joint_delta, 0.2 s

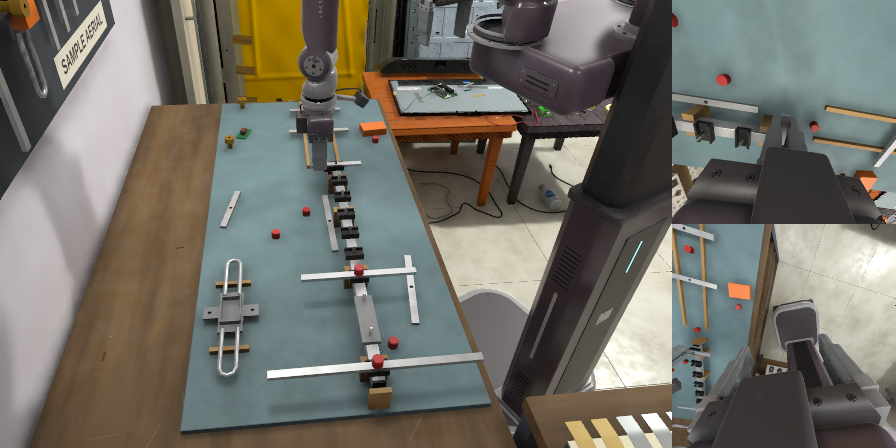R joints -42 31 13 106 0 30 42, 344 67 260, 0 0 -100, 0 -100 0, 94. L joints 46 47 38 93 0 3 18, 285 422 70, -1 -1 -100, 90 -43 0, 11. Torso joints 832. Base. Camera -537 903 667, 66 -42 -63, -53 -85 2

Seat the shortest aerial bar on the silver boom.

R500500500499500500500500 L499502500499498498503489 B500500500
